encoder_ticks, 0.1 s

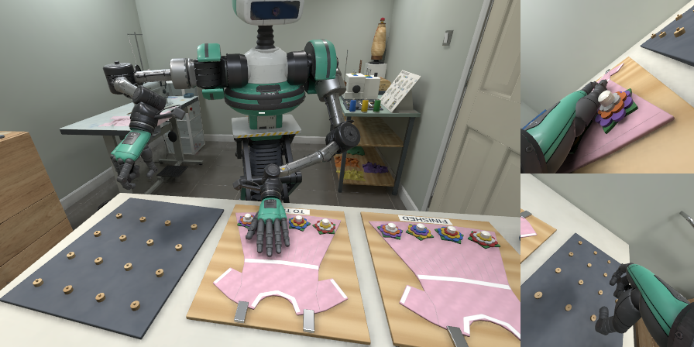R joints 94 91 -93 124 -129 68 -111, 460 -390 943, 3 -1 -100, 89 -45 3, 28, tips 16 17 107, 16 77 107, 6 43 74, -10 40 66, -22 39 59. L joints 44 11 -74 83 -24 -58 80, 549 -85 763, 45 -9 -89, -88 14 -46, 30, tips 55 -104 74, 27 -143 97, 4 -154 102, -18 -145 97, -39 -121 88. Torso joints 247. Base. Camera 1083 -152 1264, -89 10 -45, 13 99 -3
3123,3079,986,3463,584,2825,789,28,16,17,107,16,77,107,6,43,74,-10,40,66,-22,39,59,2548,2175,1204,2989,1778,1390,2955,30,55,-104,74,27,-143,97,4,-154,102,-18,-145,97,-39,-121,88,247,0,0,2048

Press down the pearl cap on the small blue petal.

3125,3082,988,3467,585,2827,788,28,16,16,106,16,77,107,6,43,75,-10,40,66,-21,39,59,2556,2188,1201,3031,1765,1359,2964,30,55,-104,75,27,-143,97,4,-154,102,-17,-145,97,-40,-123,85,247,0,0,2048
